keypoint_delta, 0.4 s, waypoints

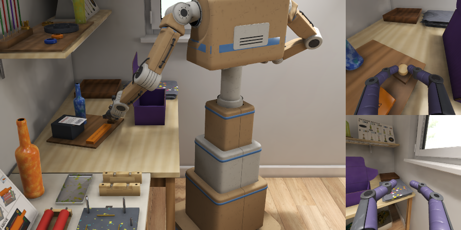R 298 532 2169, -89 -2 45, 45 0 90, 28, tips 0 -23 146, 0 22 147. L -320 788 1796, -29 52 80, 94 0 34, 18, tips 0 17 145, 0 -18 146. Base. Camera 833, 0 40 92, 100 1 0

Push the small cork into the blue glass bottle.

R500500500t500500500i500500500 L460375491411486471448486466t500490496i500516494 B500500500
